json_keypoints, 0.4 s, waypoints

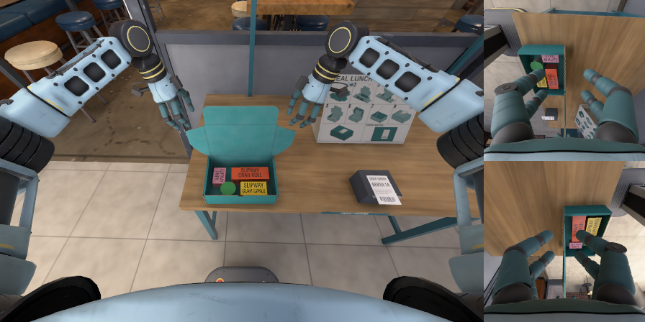R 562 -172 1060, -1 25 -97, -100 1 1, 32, tips 19 -24 131, 19 24 131, -19 24 131, -19 -24 131. L 563 183 1062, -1 -26 -97, 100 0 -1, 55, tips 19 36 131, 19 -35 131, -19 -36 131, -19 36 131. Base. Head 0 54. Camera 128 0 1431, 58 0 -81, 0 -100 0
{"right": {"points": [562.4, -202.3, 1176.6, 587.8, -172.6, 1060.2, 535.4, -171.9, 1060.8], "thumb": [18.6, -24.2, 131.0], "index": [18.6, 24.4, 131.3], "middle": [-18.6, 24.3, 131.0], "ring": [-18.6, -24.0, 131.4]}, "left": {"points": [564.1, 214.2, 1177.7, 600.0, 183.1, 1061.3, 525.2, 183.1, 1062.3], "thumb": [18.9, 35.6, 131.4], "index": [18.6, -35.5, 131.5], "middle": [-18.6, -35.8, 131.1], "ring": [-18.6, 35.7, 131.0]}, "base": [0.0, 0.0, 0.000], "head": [0.000, 0.948]}

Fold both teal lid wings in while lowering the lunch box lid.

{"right": {"points": [561.6, -193.4, 1142.1, 581.3, -163.5, 1025.7, 540.3, -162.9, 1026.2], "thumb": [18.6, -19.2, 131.0], "index": [18.6, 18.4, 131.3], "middle": [-18.6, 19.3, 131.0], "ring": [-18.6, -18.0, 131.4]}, "left": {"points": [561.9, 204.1, 1142.8, 593.0, 173.6, 1026.5, 528.5, 172.4, 1027.4], "thumb": [18.9, 30.6, 131.4], "index": [18.6, -30.5, 131.5], "middle": [-18.6, -30.8, 131.1], "ring": [-18.6, 30.6, 131.0]}, "base": [0.1, 0.0, 0.000]}
